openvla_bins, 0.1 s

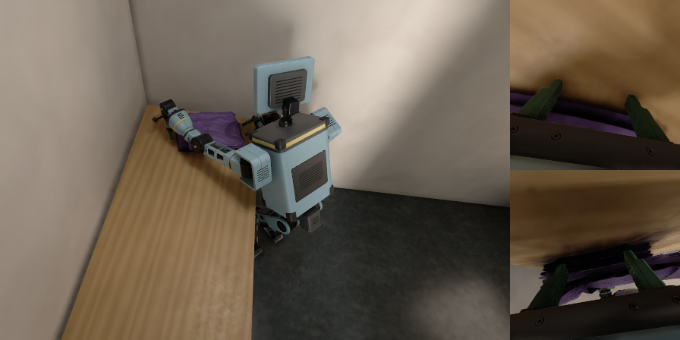R -64 -268 1937, -89 40 21, 23 80 -55, 80. L -525 -237 1840, -15 59 80, -23 -80 55, 90. Base. Camera 1436, 16 -58 -80

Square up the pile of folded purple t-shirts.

127 128 127 128 128 128 185 128 130 130 128 129 127 209 128 128 128
